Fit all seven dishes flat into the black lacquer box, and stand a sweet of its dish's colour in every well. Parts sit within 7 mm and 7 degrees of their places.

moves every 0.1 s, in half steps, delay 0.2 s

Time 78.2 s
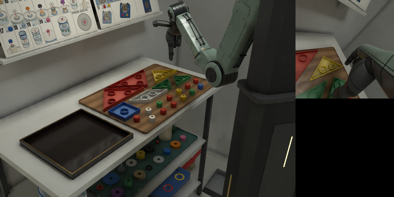C529 R531642620501600499508501600052t520506650i520602651m508553588r486549578e574622524

R408562499502532501500
R412548499502532501500
R417534500502530501500
R419526500502528501500
R425520501499526502500
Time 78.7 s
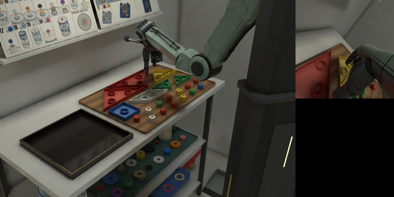C529 R506660620500600500538500592060t520502649i519610650m508552590r486548580e560617529

R434514502499524502500
R439510500500522500500
R453514500500516500500
R469522499502510501500
R485520499501506503500
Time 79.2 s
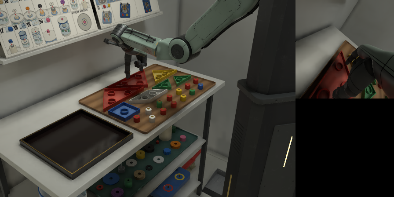C529 R487665620501600500559500581060t520502649i519610650m508552590r486548580e540604538

R496508500
hold
hold
R500502500
R502514501
